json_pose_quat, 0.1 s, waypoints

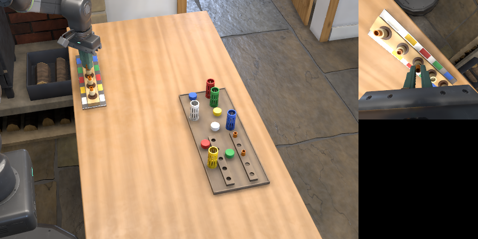R 407 377 73, 0 0 -100, -72 69 0, 11. Base. Camera 359 -895 1040, 20 68 -71, 96 -28 0
{"arm": {"position": [0.407, 0.377, 0.073], "rotation": [0.000, 0.393, -0.920, 0.000], "gripper": 0.011}, "base": [0.000, 0.000, 0.000]}

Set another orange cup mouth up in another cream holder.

{"arm": {"position": [0.407, 0.377, 0.067], "rotation": [0.000, 0.392, -0.920, 0.000], "gripper": 0.009}}
